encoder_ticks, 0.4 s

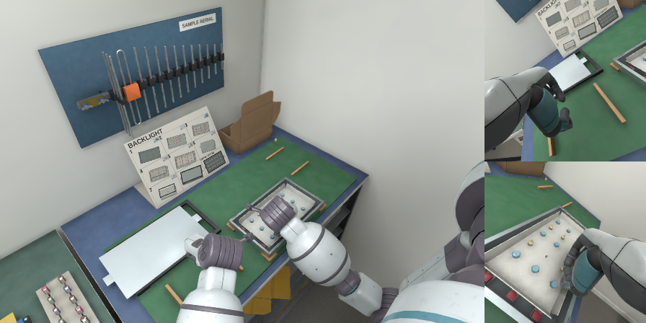R joints 15 -10 -17 115 -51 -116 72, 515 -135 878, 1 1 -100, 18 -98 -1, 0, tips 23 46 132, 28 68 134, 9 55 79. L joints 33 43 -35 126 23 -86 48, 574 183 948, 0 0 -100, -100 1 0, 6, tips 24 -39 133, 26 -77 135, 8 -54 93. Torso joints 550. Base. Camera 162 448 1783, 52 -54 -65, -71 -70 1
2224,1933,1857,3356,1463,730,2865,0,23,46,132,28,68,134,9,55,79,2420,2537,1651,3485,2312,1067,2591,6,24,-39,133,26,-77,135,8,-54,93,550,0,0,2048

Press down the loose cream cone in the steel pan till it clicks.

2223,1919,1865,3355,1448,735,2850,0,23,45,132,28,68,133,9,54,79,2421,2537,1652,3486,2312,1066,2591,7,25,-39,133,26,-77,135,8,-54,93,550,0,0,2048
